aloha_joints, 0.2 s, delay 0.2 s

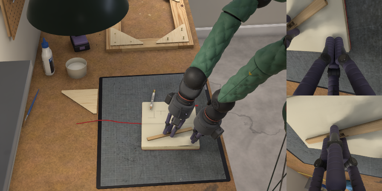R joints -17 41 39 65 -49 26 131, 641 30 32, 36 9 -93, -90 -23 -37, 18. L joints -3 33 26 99 -57 9 155, 556 74 30, 31 -22 -92, -94 -20 -27, 2. Torso joints 315. Camera 772 1248 1249, -3 -76 -65, -100 5 -2
[-0.059, 0.570, 0.456, 1.722, -0.989, 0.149, 2.708, 0.02, -0.292, 0.718, 0.682, 1.131, -0.855, 0.454, 2.294, 0.18, 0.315]

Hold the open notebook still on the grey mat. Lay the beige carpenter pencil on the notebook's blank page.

[-0.058, 0.573, 0.463, 1.716, -0.995, 0.150, 2.711, 0.00, -0.292, 0.717, 0.681, 1.132, -0.852, 0.455, 2.290, 0.33, 0.315]
